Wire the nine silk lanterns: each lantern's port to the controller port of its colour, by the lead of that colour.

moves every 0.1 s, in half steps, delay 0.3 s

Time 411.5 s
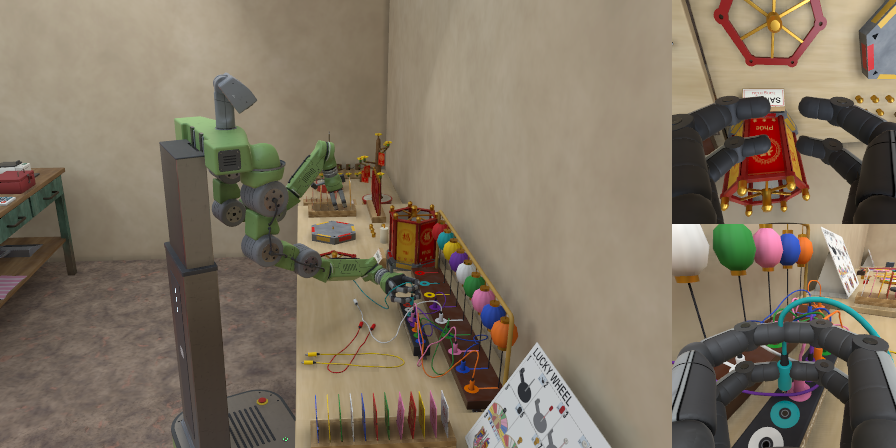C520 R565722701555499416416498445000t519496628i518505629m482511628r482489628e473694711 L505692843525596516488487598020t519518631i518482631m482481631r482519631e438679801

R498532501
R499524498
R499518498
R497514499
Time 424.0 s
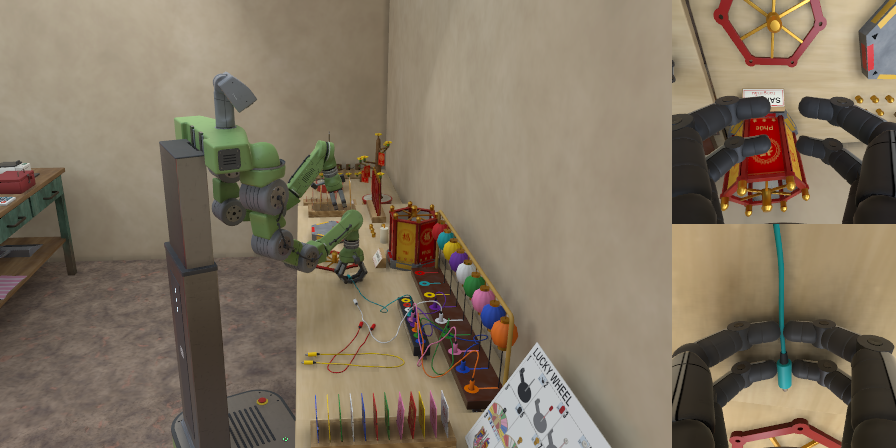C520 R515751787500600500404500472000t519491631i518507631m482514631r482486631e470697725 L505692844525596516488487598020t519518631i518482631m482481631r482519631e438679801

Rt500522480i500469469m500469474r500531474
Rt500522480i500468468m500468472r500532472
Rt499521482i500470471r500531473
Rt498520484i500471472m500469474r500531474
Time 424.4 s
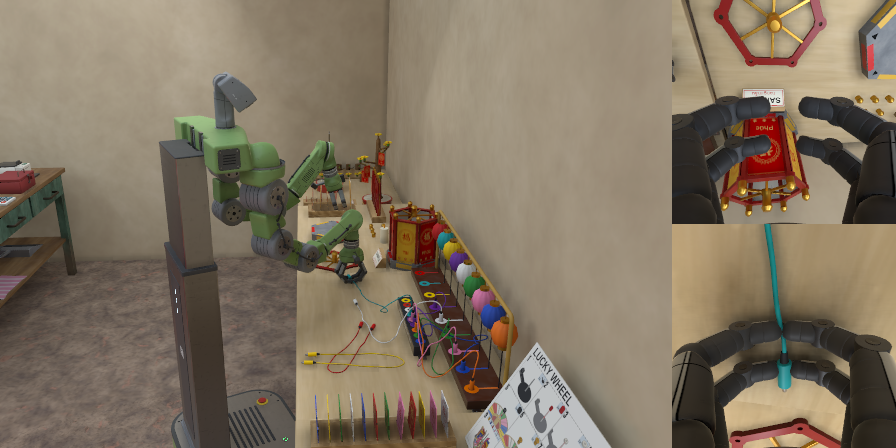C520 R515751787500600500404500472000t519492630i518505630m482511630r482489629e470697725 L505692844525596516488487598020t519518631i518482631m482481631r482519631e438679801

Rt499520484
hold
hold
hold
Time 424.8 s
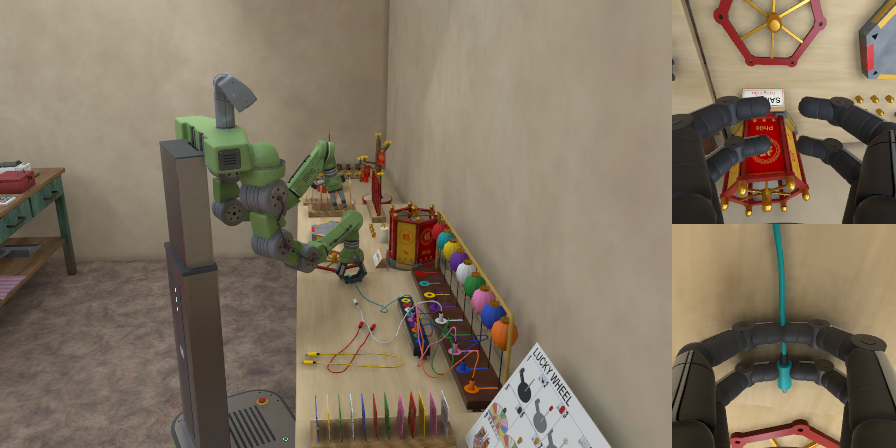C520 R515751787500600500404499472000t519494628i518503628m482511628r482489628e470697725 L505692844525596516488487598020t519518631i518482631m482481631r482519631e438679801

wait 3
R499496498
R499490498
R499480498i500469470m500468474
R497468499
R497456499
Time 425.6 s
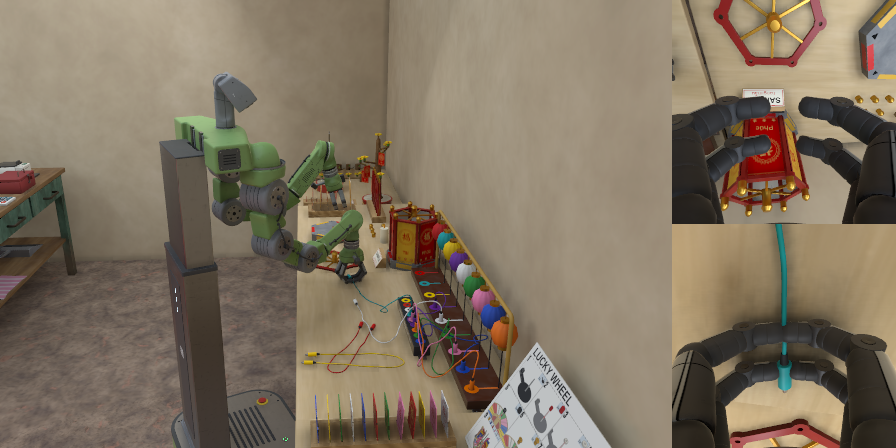C520 R515751787500600500404500472000t519495628i518504629m482511629r482489628e470697725 L505692844525596516488487598020t519518631i518482631m482481631r482519631e438679801

R499446496t500520483
R499452498
hold
hold
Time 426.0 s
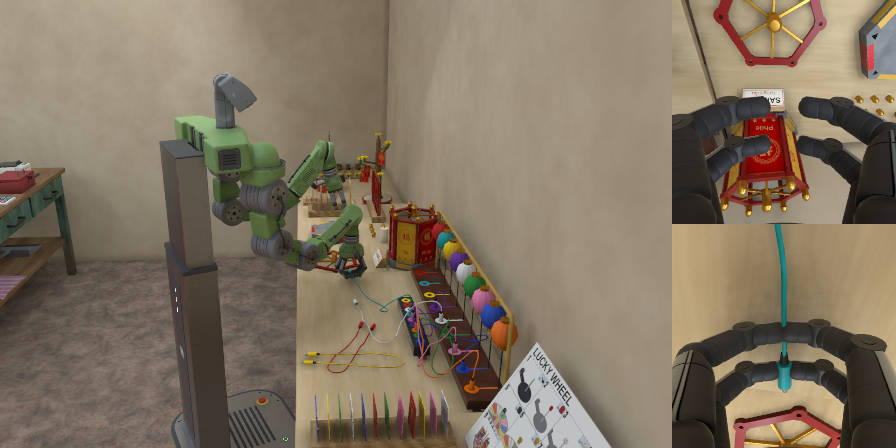C520 R515745787500600500404500472000t519495628i518504629m482511629r482489629e471695725 L505692844525596516488487598020t519518631i518482631m482481631r482519631e438679801

R499498498
hold
R504490494498500494500
R515474488495500487500
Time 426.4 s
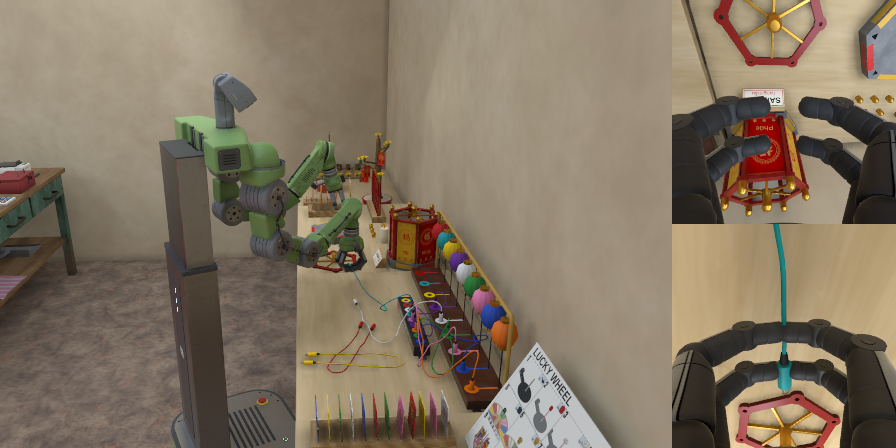C520 R515739787500600500404500472000t519495628i518504629m482511629r482489629e471693726 L505692844525596516488487598020t519518631i518482631m482481631r482519631e438679801

R538464481493498475500
R564464472490492459500
R588466466486482446500
R607468461480474437500
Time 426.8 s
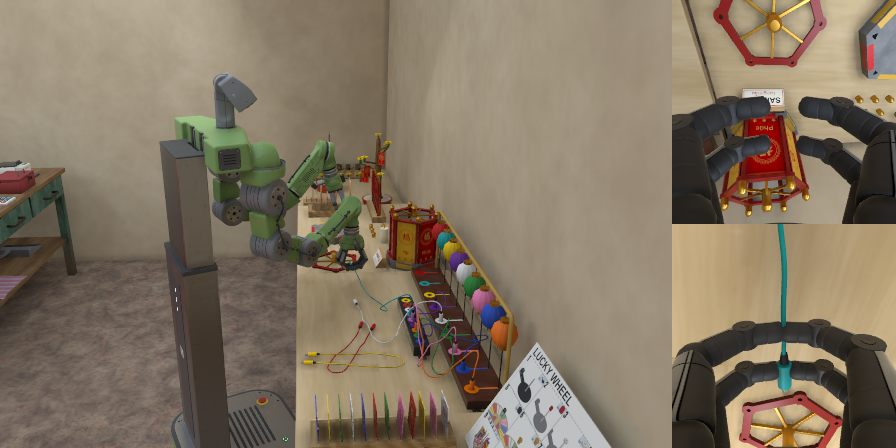C520 R517736786504600498404503472000t519495628i518504629m482511629r482489629e471692726 L505692844525596516488487598020t519518631i518482631m482481631r482519631e438679801

R617472458475468434500
R620474457470462432500
R619478459464460432500
R612480464459460436500
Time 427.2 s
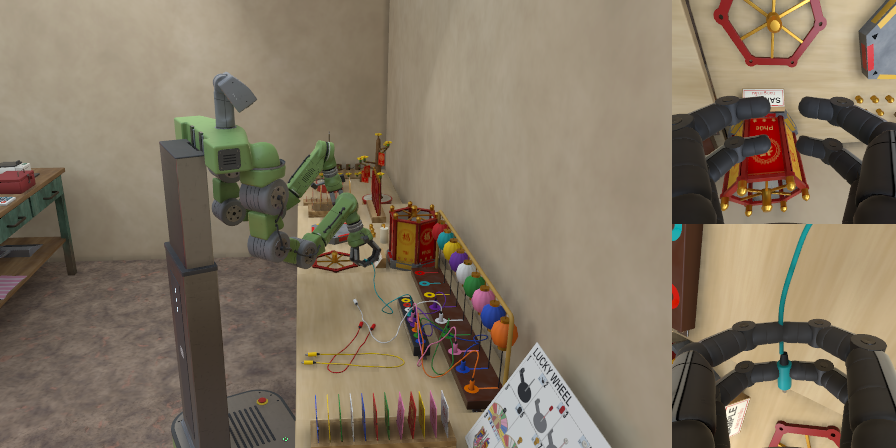C520 R532730781534594493412529462000t519495628i518504629m482510629r482489629e469694724 L505692844525596516488487598020t519518631i518482631m482481631r482519631e438679801

R603484467453460438500
R591486471450460439500
R576492476444462443500
R566496482439466445500
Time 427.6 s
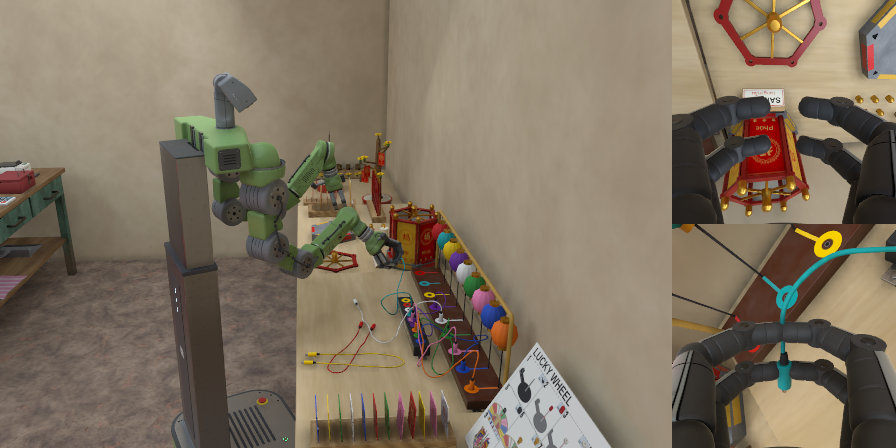C520 R562723772579560490452552429000t519495628i518504629m482510629r482489629e467700718 L505692844525596516488487598020t519518631i518482631m482481631r482519631e438679801

R549502489443470452500
R530510496450474460500
R516516499463480472500
R510524499478488484500
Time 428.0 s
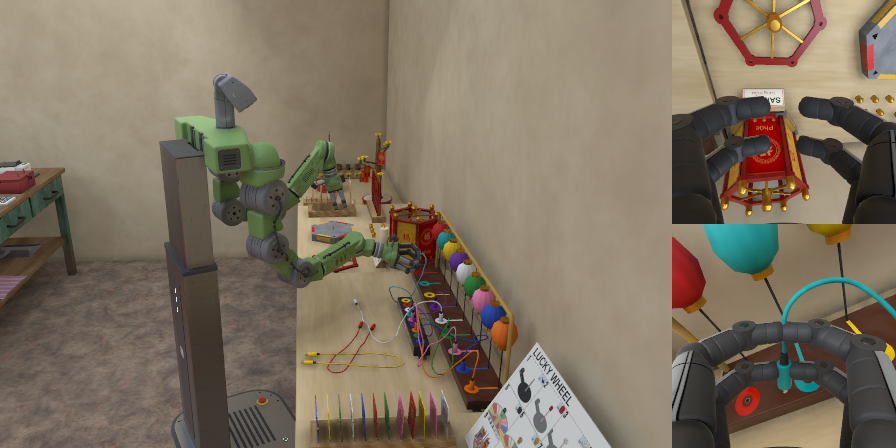C520 R581720767598520498492529404000t519495628i518504629m482510629r482489629e466705712 L505692843525596516488487598020t519518631i518482631m482481631r482519631e438679801

R506518498489494493500
R501510497
hold
hold
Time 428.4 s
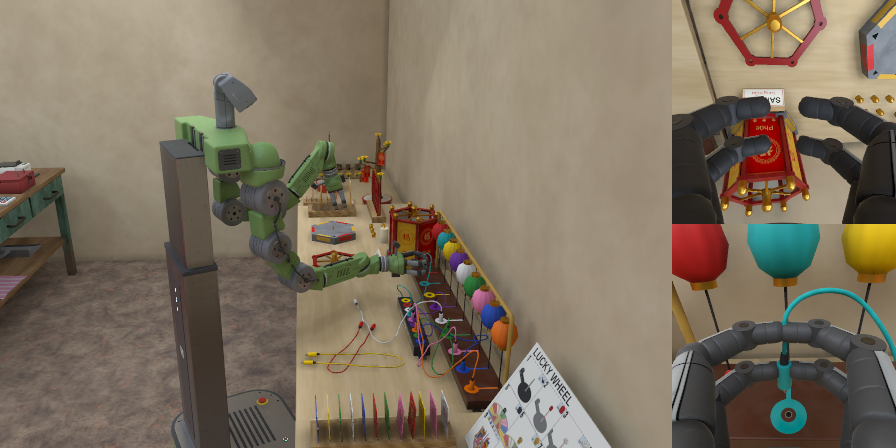C520 R586722768600500510510501400000t519495628i518504629m482510629r482489628e467708710 L505692843525596516488487598020t519518631i518482631m482481631r482519631e438679801

hold
hold
hold
R498496501
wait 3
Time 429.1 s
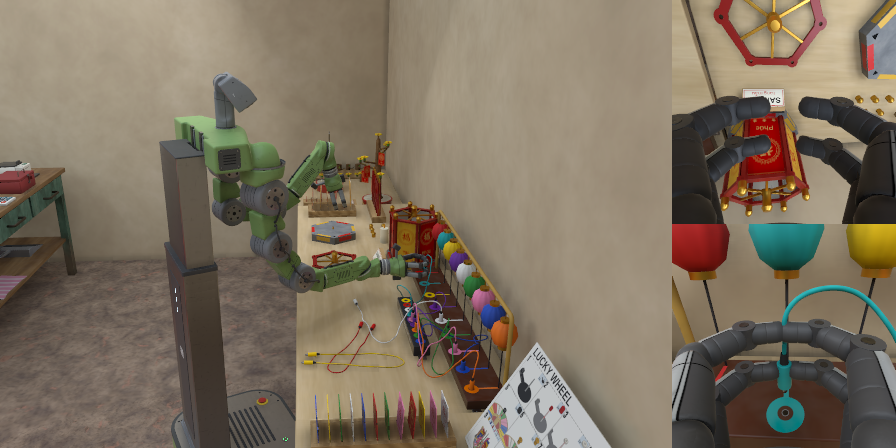C520 R586724768599499511511499401000t519495628i518504629m482510629r482489628e468708710 L505692843525596516488487598020t519518631i518482631m482481631r482519631e438679801

R499518496
R499534496500502500500
R499534496
R497524499
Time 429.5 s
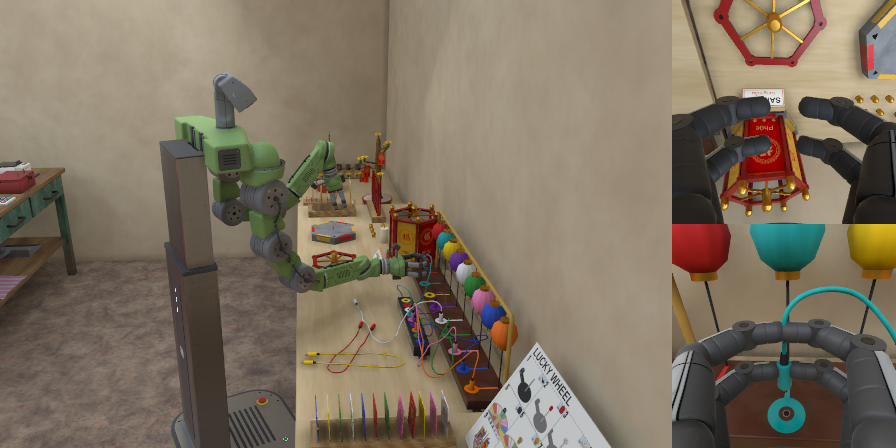C520 R586724768599499511511499401000t519495628i518504629m482510629r482489628e468708710 L505692843525596516488487598020t519518631i518482631m482481631r482519631e438679801

R497518499
R497514499
R499512498
R499514498
